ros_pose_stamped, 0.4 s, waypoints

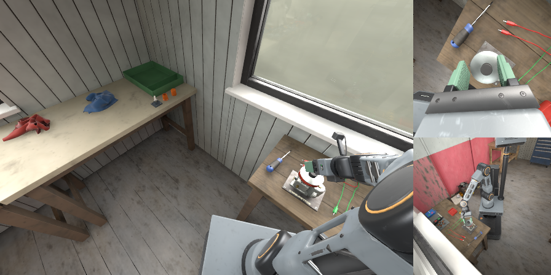R 395 -162 965, 50 14 -85, 26 -97 0, 56. Base. Head 12 49. Camera 17 182 1476, 64 14 -75, 21 -98 0
pose: {position: {x: 0.3953, y: -0.1618, z: 0.9655}, orientation: {x: -0.955, y: -0.126, z: -0.267, w: 0.037}}
gripper: {position: 0.0559}
base: {forward: 0.0000, left: 0.0000, turn_left: 0.000}
head: {pan: 0.208, tilt: 0.855}

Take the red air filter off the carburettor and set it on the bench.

pose: {position: {x: 0.3950, y: -0.1657, z: 0.9362}, orientation: {x: -0.955, y: -0.126, z: -0.267, w: 0.036}}
gripper: {position: 0.0460}
base: {forward: 0.0001, left: 0.0000, turn_left: 0.000}
